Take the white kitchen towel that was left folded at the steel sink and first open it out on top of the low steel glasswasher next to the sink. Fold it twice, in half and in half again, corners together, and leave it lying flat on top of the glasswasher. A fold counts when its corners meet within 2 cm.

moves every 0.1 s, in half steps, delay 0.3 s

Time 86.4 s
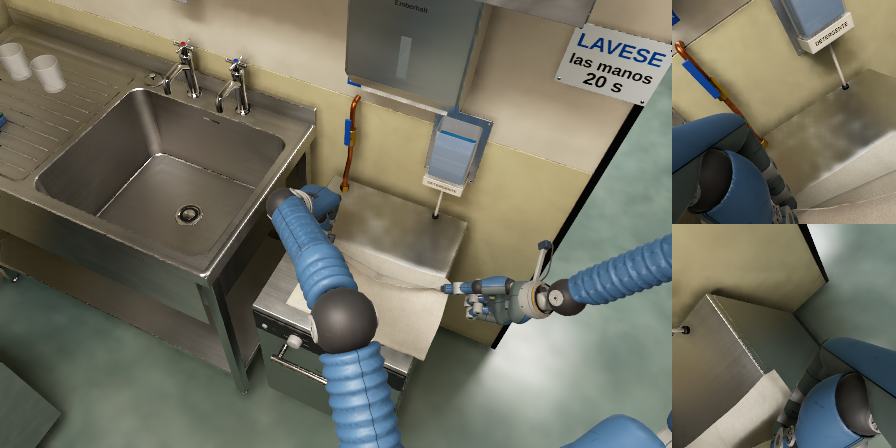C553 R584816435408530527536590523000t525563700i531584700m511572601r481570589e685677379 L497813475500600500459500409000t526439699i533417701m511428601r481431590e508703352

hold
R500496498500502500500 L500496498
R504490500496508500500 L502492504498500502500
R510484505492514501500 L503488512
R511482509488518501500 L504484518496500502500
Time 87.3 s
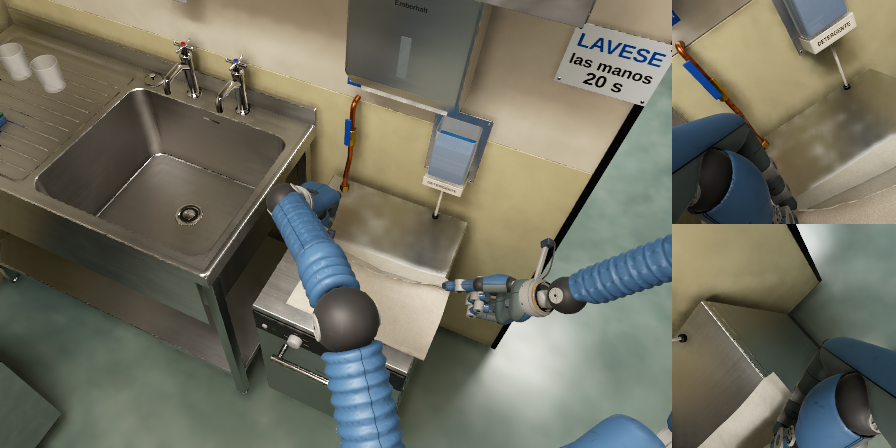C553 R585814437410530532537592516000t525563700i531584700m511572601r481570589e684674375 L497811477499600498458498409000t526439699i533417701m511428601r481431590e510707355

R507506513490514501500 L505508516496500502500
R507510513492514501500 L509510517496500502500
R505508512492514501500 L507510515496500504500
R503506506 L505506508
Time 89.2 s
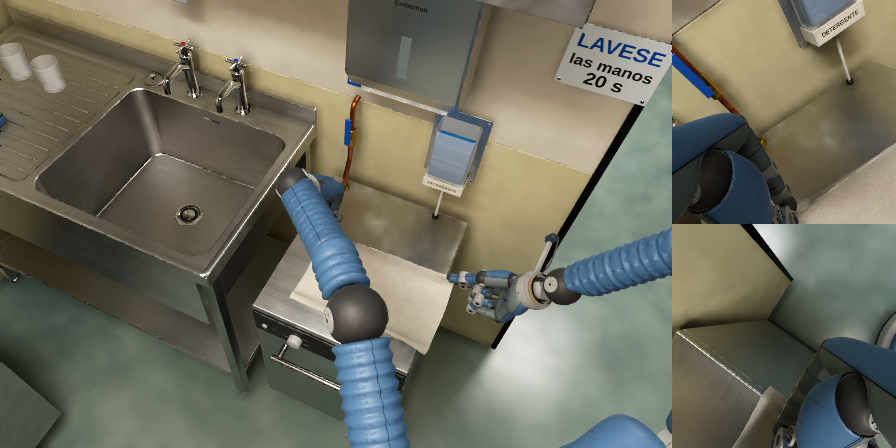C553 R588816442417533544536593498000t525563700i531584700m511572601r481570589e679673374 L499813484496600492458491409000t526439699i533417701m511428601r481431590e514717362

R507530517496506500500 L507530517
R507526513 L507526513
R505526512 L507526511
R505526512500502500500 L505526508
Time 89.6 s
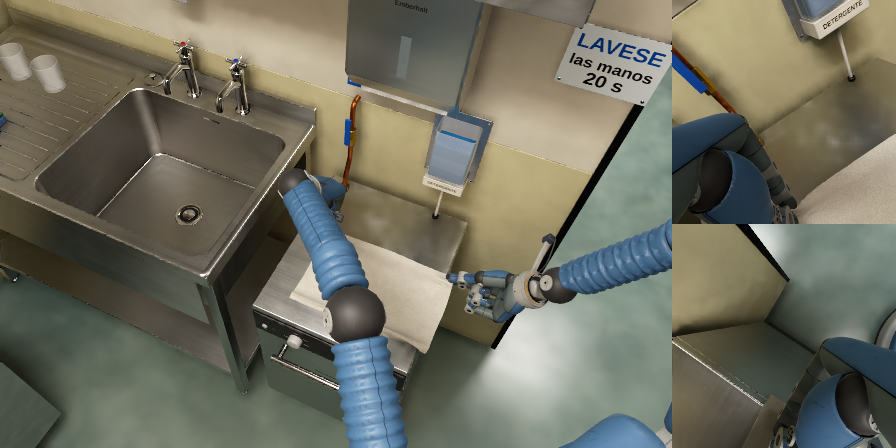C553 R589822445418535545536593495000t525563700i531584700m511572601r481570589e678676379 L500819487497600492458491410000t526439699i533417701m511428601r481431590e514722364

R505526512e487526535 L505526506
R505526510e487526533 L504526504
R505524510e489526533 L504524504
R505524510e493528532 L504522504
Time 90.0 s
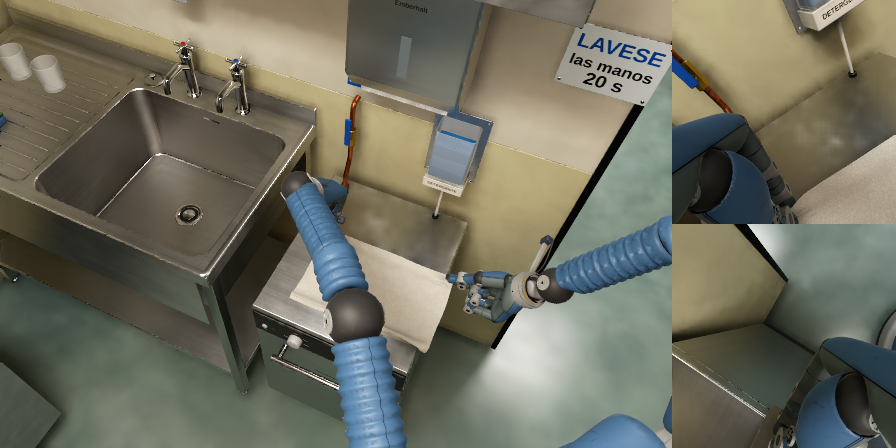C553 R590828448419535547536593494000t525563700i531584700m511572601r481570589e679681385 L502825490497600492458491410000t526439699i533417701m511428601r481431590e514729367

Re494522524 L502514502
R502506502
hold
hold
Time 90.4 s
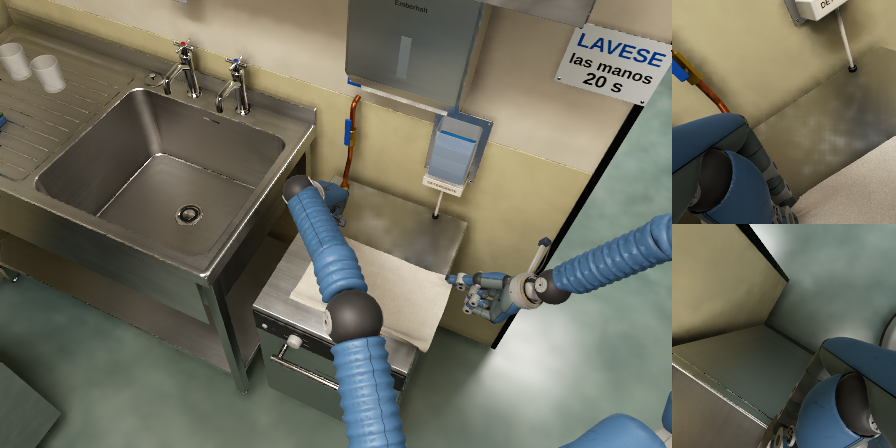C553 R591832451419535547536593494000t525563700i531584700m511572601r481570589e679685390 L502829491497600492458491410000t526439699i533417701m511428601r481431590e514733368

hold
L500498496
hold
hold
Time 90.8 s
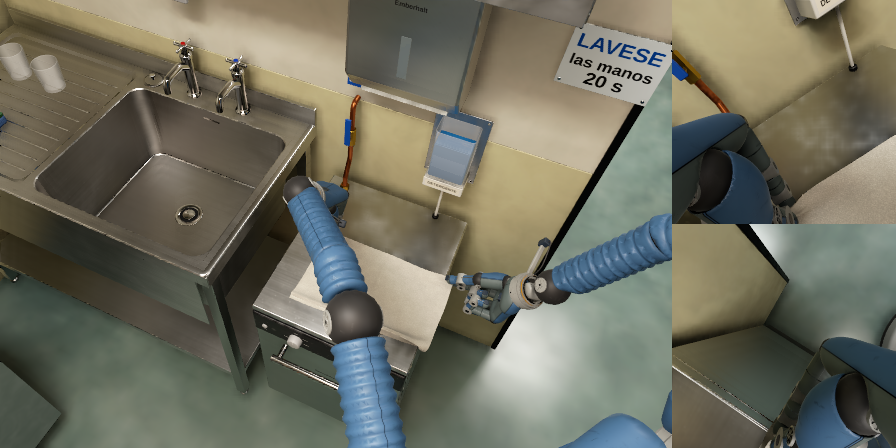C553 R592832451419535547536593494000t525563700i531584700m511572601r481570589e679685390 L502829491497600492458492409000t526439699i533417701m511428601r481431590e514733368

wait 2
Rt503525491i504479492m500499501r500499502 Lt502477493i501521492m500500501r500501501
Rt502512495i501492497m500498508r500497507 Lt502489496i499508496m500502508r500503507
Rt501497498i499507499m500499509r500497510 Lt501503499i497493499m500503512r500502508
Rt501492498i497516501m500498513r500495512 Lt502508499i497484501m500500510r500503511
Rt501491499i498513499m500501510r500498510 Lt502510500i498488500m500499510r500502510
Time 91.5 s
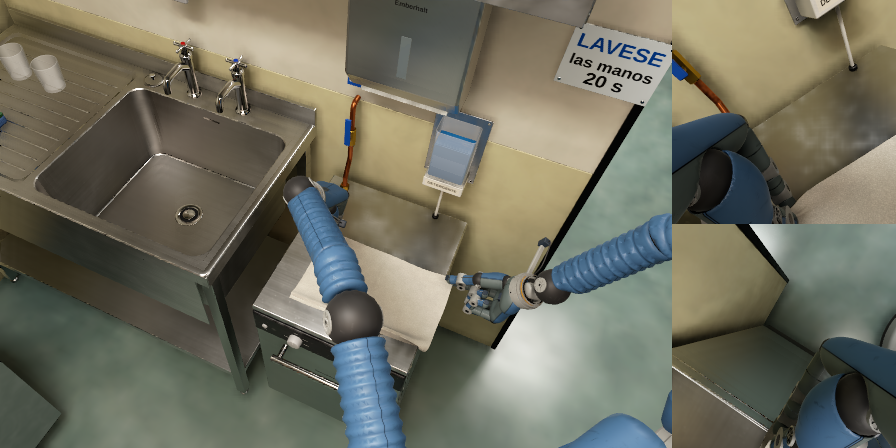C553 R592832451419535547536593493000t526563700i531584700m511572602r481569590e678685390 L502829491497600492458492409000t525439699i532417701m511428602r481431590e514733368

Rt500493500i499507500m500500504 Lt501506501m500500504
Rt500498501i500500499m500500503 Li500500499m500500503
Ri500499500 Lt500499500i500501500m500500502
R502496496t500499500i500501500m500500502 L502496500504500498500t500501500i500499500
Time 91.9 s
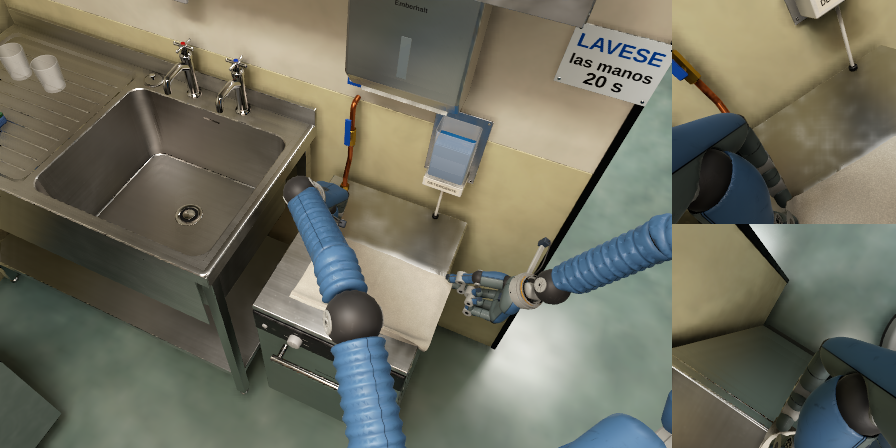C553 R592832451419535547536593493004t526554697i529597700m511570617r482564605e678685390 L502829491497600492458492409004t526446698i529403700m511430617r482436605e514733368

R510496495 L505496508508500497500t500501500i500499500
R517496493t500498500i500502501 L507494515512500495500t500502500i500498500
R521496494 L508494519514500495500e478520502
R521496494t500497500i499502500 L508494521515498493500t500503500i500497500
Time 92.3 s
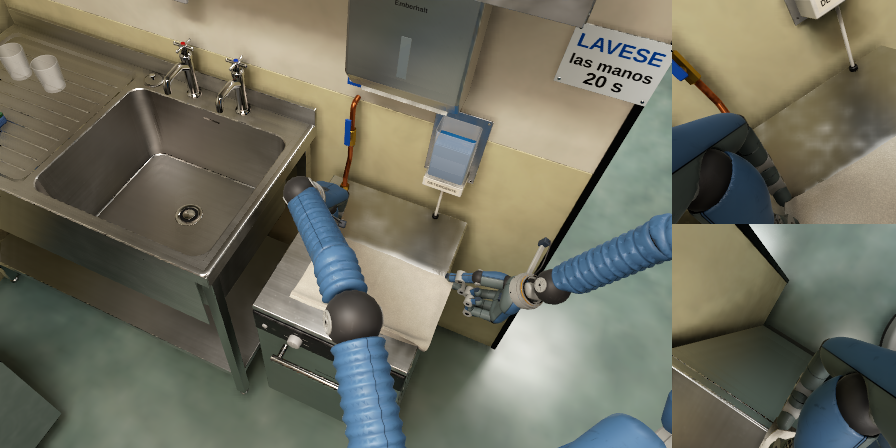C553 R592832450419535547536593493005t526553698i529598700m511570620r482564606e679685390 L503829492498600494458493409006t527448698i529403700m511430620r482436606e514733368

R521496492 L510494523515498493500
R521496492t500497500i499503500 L510496521517500493500t500503500i499497500
R521496492 L510496521517500493500
R521496492502498498500t500497500i499504500 L510494521519500492500t500503500i499497500
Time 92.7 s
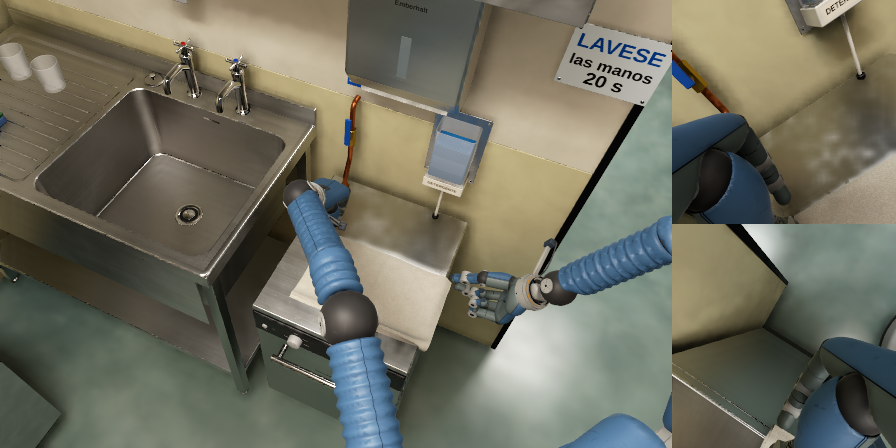C553 R596832450419535547536593493009t526550698i529600700m511570620r482564606e683685389 L505829497501600502459502409010t526450698i529400700m511430620r482436606e511732368

R523494492504496496500i500503500 L510486523519500492500
R525490490508490495500t501496500i500504500 L510480521523500490500t500504500i499496500
R527484490515484493500 L508468519527500488500
R523484490515482493500t500498500 L507466513523500488500i500498500
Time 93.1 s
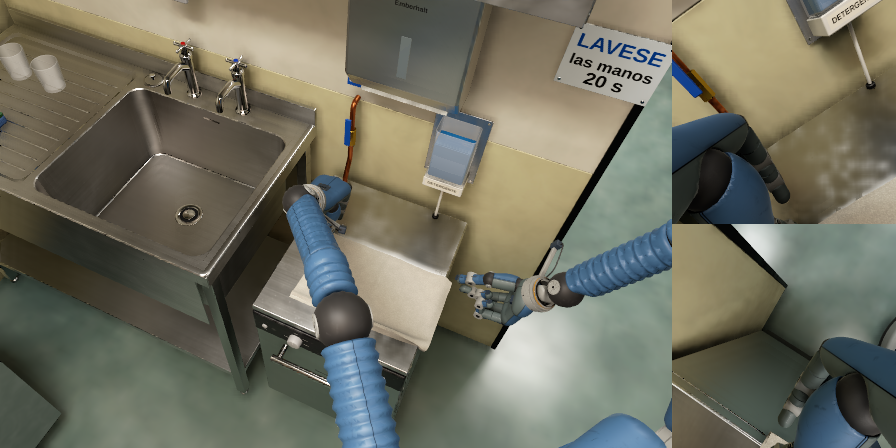C553 R599832449419535546537593494013t526547698i528603700m511570620r482564606e686685388 L507829502504599510459511410014t526453698i528398700m511430620r482436606e509732367

L503476506515500491500
R502494496504496498500
L500498498502500498500
hold
